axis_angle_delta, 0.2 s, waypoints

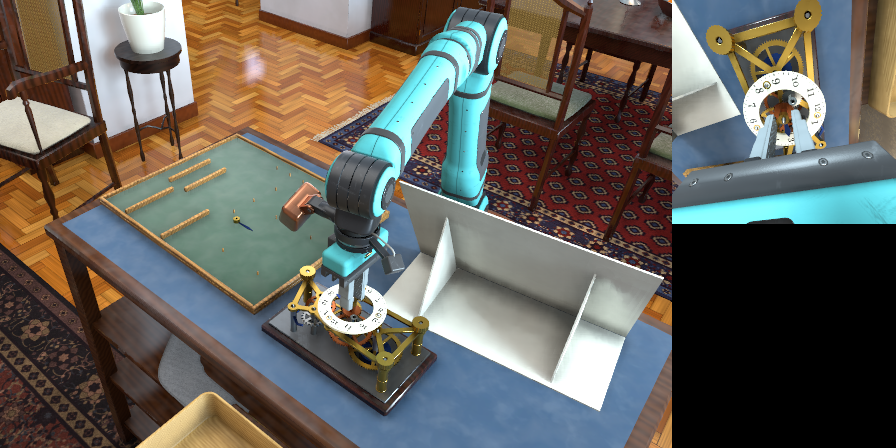R 804 98 123, 0 0 -100, 100 -9 0, 22. Base. Camera 1415 455 820, -66 -43 -61, -56 83 3

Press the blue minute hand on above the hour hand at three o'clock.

position: -0.3 -0.9 2.5; rotation: -0.02 0.04 1.00 1.5
base: 0.0 0.0 0.0
